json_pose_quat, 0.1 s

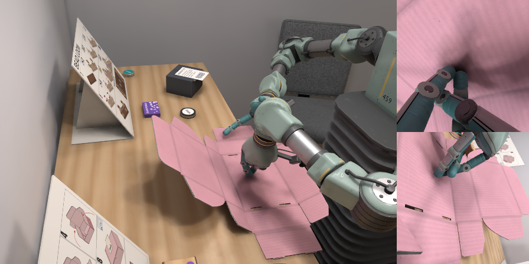R 451 -132 73, 57 81 -14, 74 -43 52, 142, tips 0 -109 127, 95 55 129, -95 55 129. L 504 -2 21, -1 -26 -97, 4 97 -26, 22, tips 0 -34 130, 7 -16 154, -3 -5 151. Base. Camera 850 680 675, -21 -79 -57, -97 23 4
{"right": {"position": [0.451, -0.132, 0.073], "rotation": [0.134, -0.548, -0.518, -0.643], "gripper": 0.142, "thumb": [0.000, -0.109, 0.127], "index": [0.095, 0.055, 0.129], "middle": [-0.095, 0.055, 0.129]}, "left": {"position": [0.504, -0.002, 0.021], "rotation": [0.004, -0.019, -0.991, 0.130], "gripper": 0.022, "thumb": [0.000, -0.034, 0.130], "index": [0.007, -0.016, 0.154], "middle": [-0.003, -0.005, 0.151]}, "base": [0.000, 0.000, 0.000]}

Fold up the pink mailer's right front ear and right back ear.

{"right": {"position": [0.489, -0.140, 0.089], "rotation": [0.185, -0.590, -0.471, -0.629], "thumb": [0.000, -0.108, 0.127], "index": [0.095, 0.056, 0.129]}, "left": {"position": [0.503, -0.002, 0.008], "rotation": [0.000, -0.015, -0.993, 0.121], "gripper": 0.027, "thumb": [0.000, -0.033, 0.130], "index": [-0.005, -0.013, 0.150], "middle": [-0.016, -0.007, 0.155]}, "base": [0.000, 0.000, 0.001]}
